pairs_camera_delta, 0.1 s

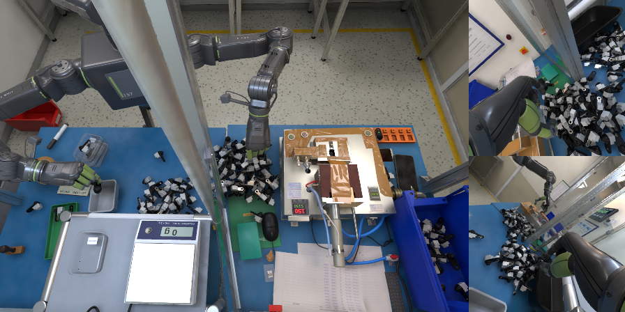R -439 82 832, 46 51 73, 89 -30 -35, 0, tips 15 39 124, 16 56 126, 6 45 64, -10 42 57, -22 42 52. L 53 -23 892, -4 37 93, 2 -93 37, 40, tips 15 -9 116, 15 -85 118, 6 -43 74, -10 -40 66, -21 -39 60. Base. Camera 1014, -3 -41 -91

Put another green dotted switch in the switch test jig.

R: position x=-4 y=+3 z=+0 rotation rx=+0.1 ry=+0.1 rz=-0.1 thumb thumb_x=+1 thumb_y=+8 thumb_z=-2 index index_x=+1 index_y=-9 index_z=-3 middle middle_x=+0 middle_y=-1 middle_z=+0 ring ring_x=+0 ring_y=+0 ring_z=+0 little little_x=+0 little_y=+0 little_z=+0 | L: position x=-4 y=+2 z=-2 rotation rx=+0.1 ry=+0.1 rz=-0.1 grip=+1 thumb thumb_x=+0 thumb_y=+0 thumb_z=+1 middle middle_x=+0 middle_y=+0 middle_z=+0 ring ring_x=+0 ring_y=+0 ring_z=+0 little little_x=+0 little_y=+0 little_z=+0 | base forward=-11 left=+21 turn_left=+0.0
